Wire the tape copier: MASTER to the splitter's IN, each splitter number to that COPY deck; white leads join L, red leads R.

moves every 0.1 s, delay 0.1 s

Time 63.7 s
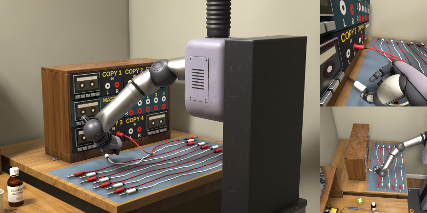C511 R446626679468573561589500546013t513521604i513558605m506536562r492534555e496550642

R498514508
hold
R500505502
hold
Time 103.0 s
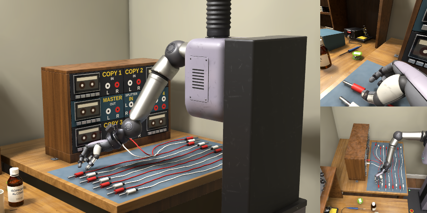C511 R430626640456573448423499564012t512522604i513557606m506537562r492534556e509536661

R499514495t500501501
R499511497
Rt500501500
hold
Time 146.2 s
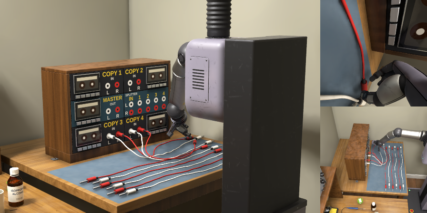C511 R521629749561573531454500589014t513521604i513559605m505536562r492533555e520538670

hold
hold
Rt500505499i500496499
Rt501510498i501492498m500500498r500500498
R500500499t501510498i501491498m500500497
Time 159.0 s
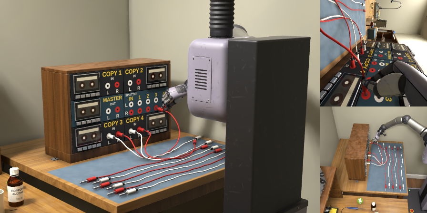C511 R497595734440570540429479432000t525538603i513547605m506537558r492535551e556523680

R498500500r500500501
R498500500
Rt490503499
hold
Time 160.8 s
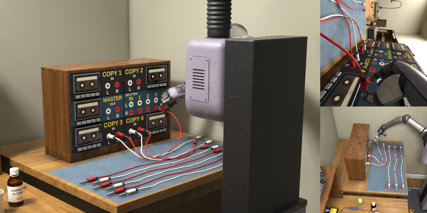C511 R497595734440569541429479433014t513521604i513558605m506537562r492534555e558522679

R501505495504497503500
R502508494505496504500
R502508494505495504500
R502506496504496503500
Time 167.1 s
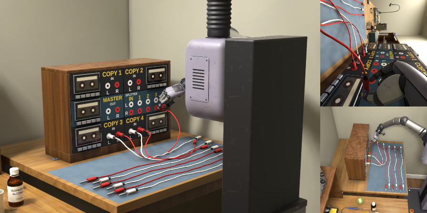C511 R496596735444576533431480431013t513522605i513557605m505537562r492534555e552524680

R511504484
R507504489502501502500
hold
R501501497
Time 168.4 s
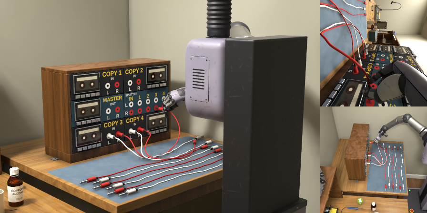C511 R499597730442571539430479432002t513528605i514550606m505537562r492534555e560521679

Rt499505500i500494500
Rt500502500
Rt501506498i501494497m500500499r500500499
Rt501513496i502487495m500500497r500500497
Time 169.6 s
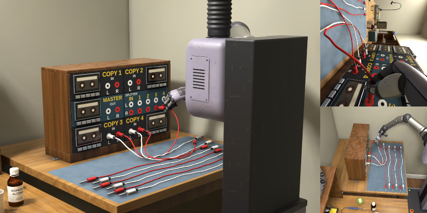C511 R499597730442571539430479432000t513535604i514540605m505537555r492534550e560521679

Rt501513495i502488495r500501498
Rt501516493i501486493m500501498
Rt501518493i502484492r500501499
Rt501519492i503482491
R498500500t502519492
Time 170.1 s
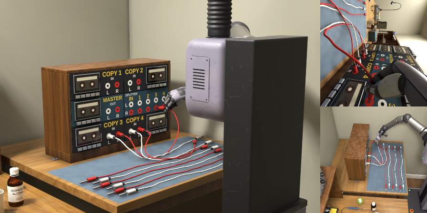C511 R499597730442571539430479432000t513535605i514541605m505538553r492536547e560521679

R498501500
R498502499
R498503499
hold
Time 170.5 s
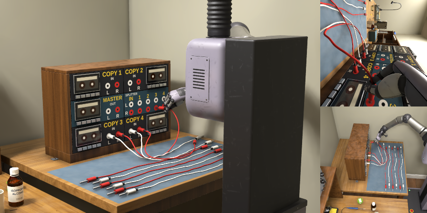C511 R499598730442571539430479432000t512535605i515541605m505538553r492536547e559521679

hold
hold
R499499500
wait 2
Rt503517493i502485493m500500501
Rt502506497i500496498m500499504r500499503
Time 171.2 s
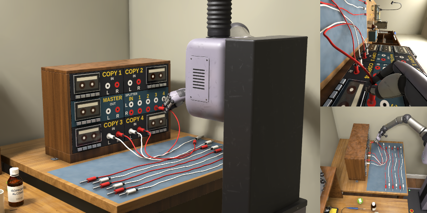C511 R499598730442571539430479432000t511535604i515541605m505538553r492536547e559521679

Rt502494499i499509500m500500506r500499504
Rt501490500i498513500m500499508r500497506
Rr500499506
Rt500494501
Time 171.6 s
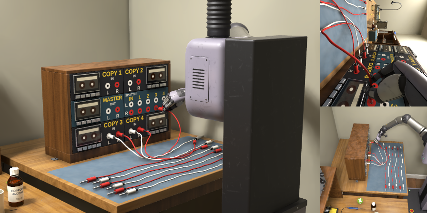C511 R499598731442571539430479432002t512528604i514550605m505537560r492533552e559521679

hold
hold
R500499498
R501499498
R502499497
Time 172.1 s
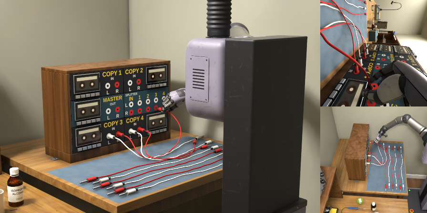C511 R499598730442571539430479432008t512524605i513554605m505537562r492534555e559521679

hold
hold
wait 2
R499497498
R498496497
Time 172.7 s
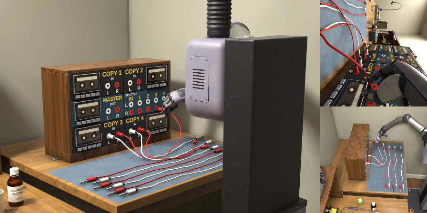C511 R499598730442571539430479432008t512524605i513554605m505537562r492534556e560521679

R498496497
hold
hold
hold
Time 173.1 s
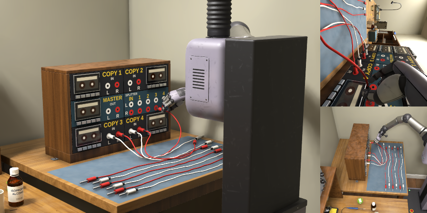C511 R499597729442571539430479432008t512524605i513554605m505537562r492534556e560520679

Rt500506500i500497501
hold
Rt500506500i500495500
Rt500506500i501493500
Ri501493500
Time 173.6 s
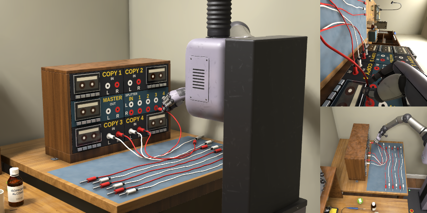C511 R499597730442571539430479432002t513529605i513551606m505537562r492534556e560520679

Rt500500499i501493499
Rt501505498i501495498
Rt501512496i502489496m500500498r500500498
Rt501513497m500500497
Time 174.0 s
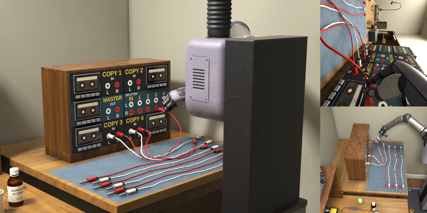C511 R499597730442571539430479432000t513530605i514546606m505537562r492534556e560520679

Rr500500497
Ri501490497m500500497
R499498500r500500498
R499496501
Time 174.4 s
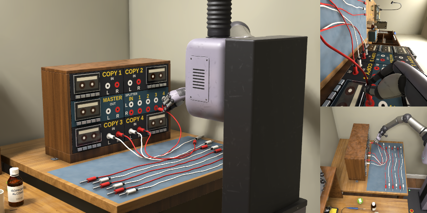C511 R499597730442571539430479432000t513532605i514547606m505537559r492534553e560520679

R499495501m500500497r500500498
R499495502
Rr500500498
hold
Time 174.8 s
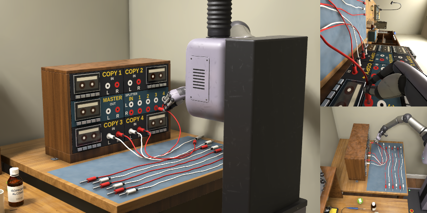C511 R499596730442571539430479432000t513532605i514546606m505537555r492534550e560520679

hold
R498499500m500501499r500501499
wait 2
R498499501t501515495i503485495r500501499
R498499502t501516494i503484494m500500499
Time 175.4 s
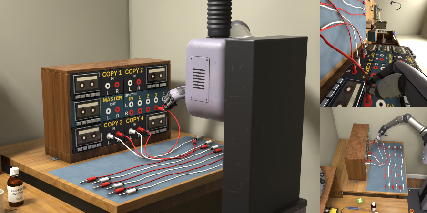C511 R499596730442571539430479432000t513532605i514546606m505538554r492535549e560520679

R497499503t501517494i502483493r500501499
R495500504
R494500505
R492500507t500514495i502487495
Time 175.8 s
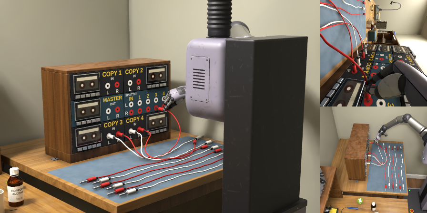C511 R499596731442571538430479432000t514532605i514545606m505538553r492536547e559520679

Rt499508497i501493497m500500501r500499501
Rm500500502r500499502
Rm500499503
hold
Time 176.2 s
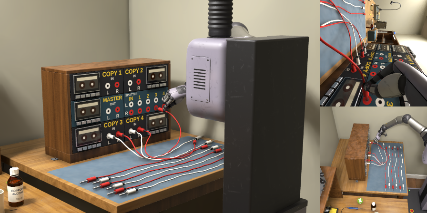C511 R498595731442571538430479432000t515535605i514543605m505537555r492535549e558521679

Rr500500501
hold
R495502503
R498500500
R499500499
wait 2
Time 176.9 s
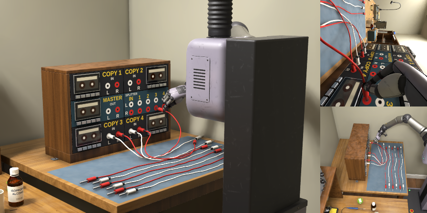C511 R498595731442571538430479432000t514535605i514543605m505537556r492535550e558520679

hold
R498500500
hold
Ri501492498m500500501
Rt499503499i501497499m500500502r500499502
Rt499494500i500506500m500500504r500499504
Rt499488500i499512500m500500505r500499504
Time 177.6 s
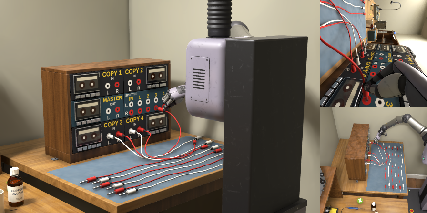C511 R498595731442571539430479432000t514535605i514544605m505536558r492535551e559520679

Rt498488500i498512500r500499504
Rt498488500r500500502
Rt499494500
Rt500499500i500501500
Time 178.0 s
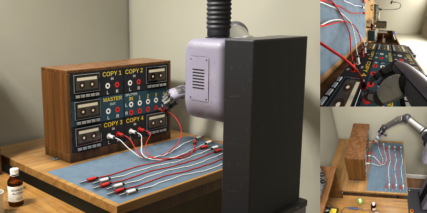C511 R498596732442571539430479432012t512522604i513555605m505537562r492534555e558520679

hold
hold
R500502500502499502500t500501500
R500505500504497504500
R500507501506496506500
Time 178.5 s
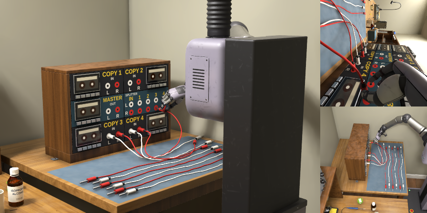C511 R498596732441571539430479432012t513522605i513556605m505537562r492534555e558520679

R500507501506496506500
R500505501505497504500
R500502500
hold
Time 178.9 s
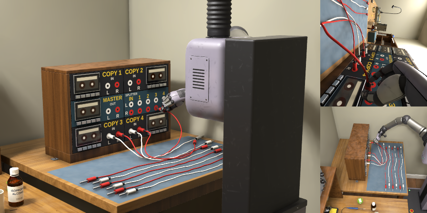C511 R498598732436565540434479428011t513522604i513556605m505537562r492534555e559525680

hold
hold
Rt500505500i500495500
hold
Rt500505500i500495500
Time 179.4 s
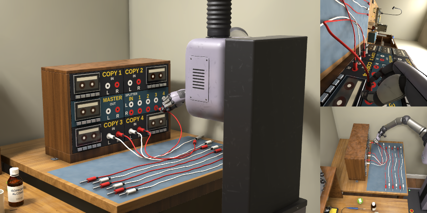C511 R498598732435564541435480427010t513523605i513555605m505537562r492534555e559525680

Rt500505500i501495500
Rt499500500
Rt501511496i502489496m500500499r500500499
Rt503522491i504479490m500500497r500500497
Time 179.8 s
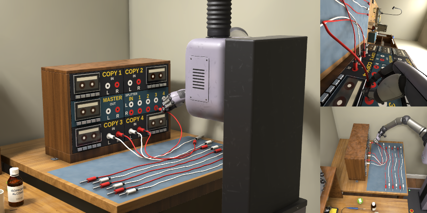C511 R498598732435564541434480427004t513527605i513550606m505537562r492534555e559525680

Rt504530485i505473484
Rm500500497r500500498
Rt504530486i506473485m500500497r500500498
Rr500500498
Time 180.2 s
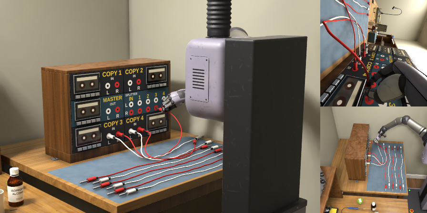C511 R498598733435564541434480427001t513529604i514549605m505537559r492534553e559525680

Rt504529486m500500497r500500498
R499498498499501499500
R499496498497502497500m500500498r500500498
R498495498494503495500m500500498
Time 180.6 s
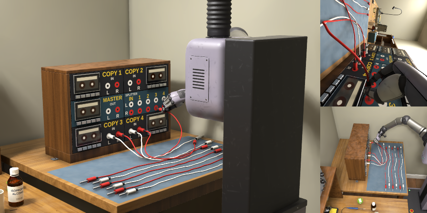C511 R498598732435564541434480427001t513529604i513549605m505537556r492534550e559525680

R497494498493504493500
R497494499494504494500m500501498r500501498
hold
hold
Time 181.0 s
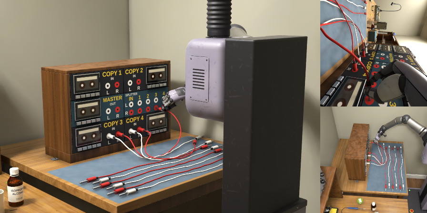C511 R497597732441571538430479431002t513529604i513549605m505537554r492534548e557522680

hold
Rr500501499
R500499498
hold
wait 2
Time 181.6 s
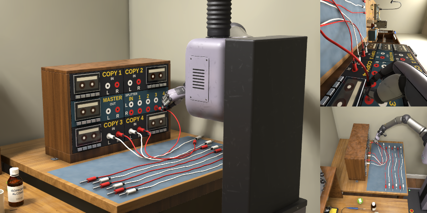C511 R497597732442572538429479432002t513529604i513549605m505538553r492536546e557521679

R500498499
R499498500
R497498502
R494498504
R493499505
R492498506500500500500
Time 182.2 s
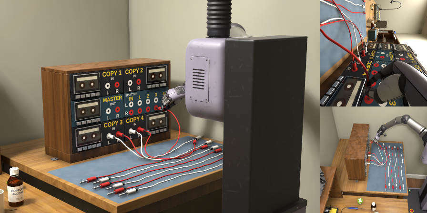C511 R497597733442572538429479432002t513529604i513549605m505538553r492536546e556522679

hold
R493499505
hold
hold
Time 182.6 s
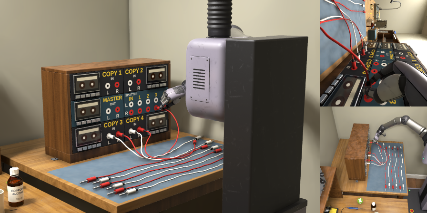C511 R495596734442573538429479432002t514529604i513548605m505538553r492536546e554523680

hold
hold
R499499500t501516494i503485494
R500499499t499500500i500499500e507500500
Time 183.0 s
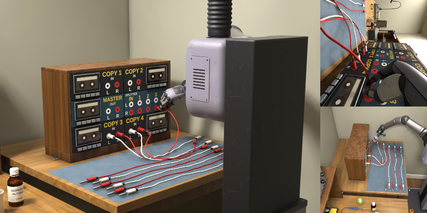C511 R495596734442573538429479432002t514529604i513548605m505538553r492536546e554524680

R501499498t500499500i499501500e506499500
R502499497t500498500i499502500e507499500
R505499494t500497500i499503500
R508500491501501500500
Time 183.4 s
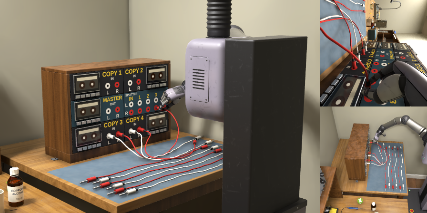C511 R496596734442572538429479432006t514526605i513551605m505538553r492536546e556523680

R508500491
Ri500501500m500498503r500499504
Rt499500500i500501500m500499503r500499505
Rm500499506r500500505
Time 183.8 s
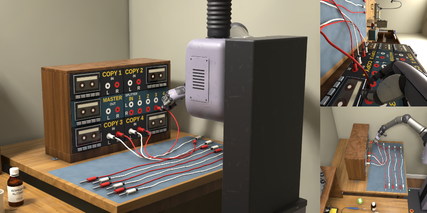C511 R498597732443572539429479433009t514524605i513553605m506537553r492536547e559521679

Ri500501500m500500504r500499505
hold
Rt499506500i500494500m500500504r500499503
R499498498i500494500
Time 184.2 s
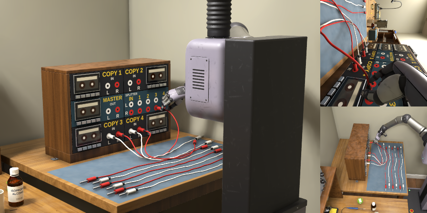C511 R498597732443572539429480433009t513524605i513554606m506536559r492534554e559521679

Rt500506500i501494500
Rt500505500i501494500
Rt500505500i501494500
Rt500502499
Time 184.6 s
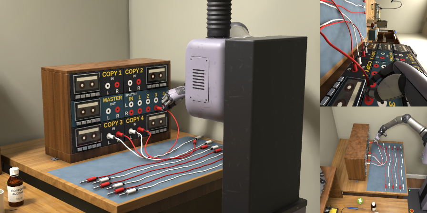C511 R498596732443572539429480433000t513530605i513548606m506536562r492534555e559521679

Rt501509497i501491496m500500499r500500499
Rt502519493i503482492m500500497r500500497
Rt502523491i504479490
Rm500500497r500500498
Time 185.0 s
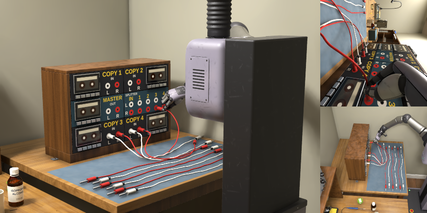C511 R498596731443572539429479433000t513530605i514544606m506536561r492534554e559521679

Rm500500497r500500498
Rr500500498
Rm500500497r500500498
hold
R497499501m500500497r500500498
R493499506
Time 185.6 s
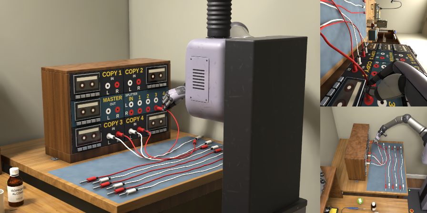C511 R498596732443572539429479433000t513531605i514545606m506536555r492534550e559521679

R489499510
R486498514m500501499r500501498
R485499514
R487499512501500501500
